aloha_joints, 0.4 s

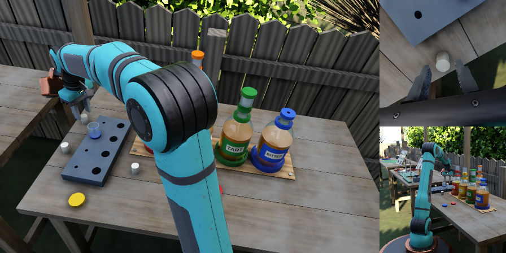R joints -29 20 92 0 68 -22, 733 378 53, 0 0 -100, -79 62 0, 40. Camera -23 169 691, 70 -19 -69, -18 -98 9
[-0.513, 0.342, 1.613, 0.000, 1.182, -0.391, 0.36]

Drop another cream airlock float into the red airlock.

[-0.513, 0.346, 1.624, 0.000, 1.167, -0.391, 0.36]
